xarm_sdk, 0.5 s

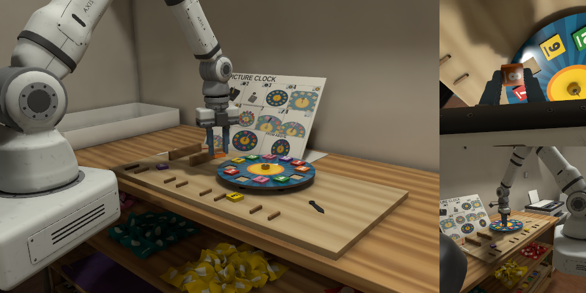R 515 -169 895, 0 0 -100, 68 -74 0, 31. Base. Camera -443 -612 1201, 88 40 -27, 41 -91 -3
arm.set_servo_cartesian([515.5, -169.5, 895.2, 179.9, -0.1, 42.6])
arm.set_gripper_position(239)
base.move(0.0, 0.0, 0.0)

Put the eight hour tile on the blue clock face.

arm.set_servo_cartesian([528.1, -197.3, 878.7, 179.8, -0.2, 71.3])
arm.set_gripper_position(162)
